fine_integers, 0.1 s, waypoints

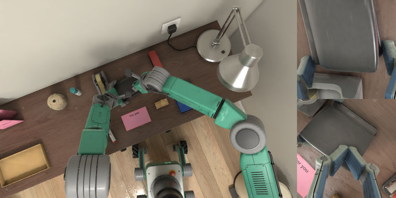R 610 121 91, 13 40 -91, 77 -62 -17, 0. L 592 198 25, 37 -25 -90, -87 -43 -24, 95. Base. Camera 429 82 1022, 12 -1 -99, -8 -100 0
60966,12057,9141,-25370,-11576,-4143,0,59158,19798,2457,25524,-16704,7160,9527,0,0,0

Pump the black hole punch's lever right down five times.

60416,11887,6595,-25361,-11580,-4147,0,59214,19738,2361,25409,-16817,7169,6991,-2,-52,-2
